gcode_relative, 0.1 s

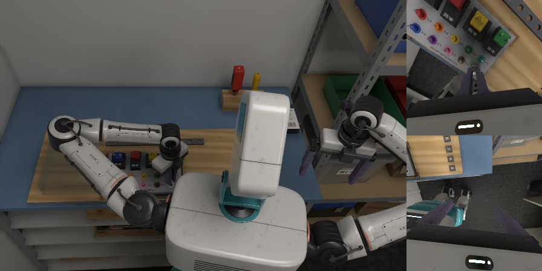R 240 -240 1213, 0 0 -100, 0 -100 0, 128. L 305 227 926, 0 0 -100, 85 -53 0, 11. Base. Camera -352 70 2030, 62 5 -78, 16 -98 7

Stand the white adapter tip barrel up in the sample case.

T2 G91 G1 X-0.3 Y-0.3 Z-3.3 A0.0 B0.0 C0.0 S0.4
